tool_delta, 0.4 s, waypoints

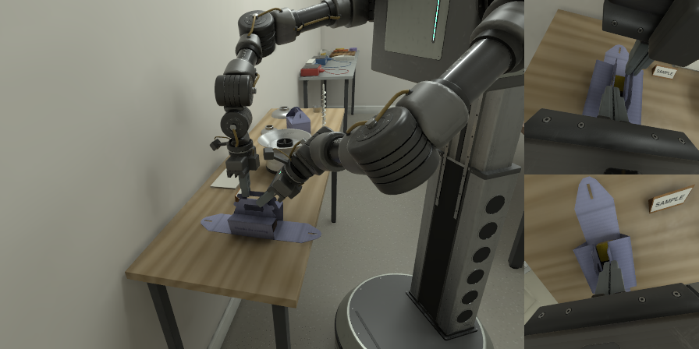R -85 466 816, 1 100 0, 31 -1 95, 1. L -42 473 771, -68 70 22, 31 1 95, 1. Base. Camera 576, -4 45 89, 100 9 0

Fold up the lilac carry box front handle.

R500502474500500500540 L499500501500499500499 B500500500
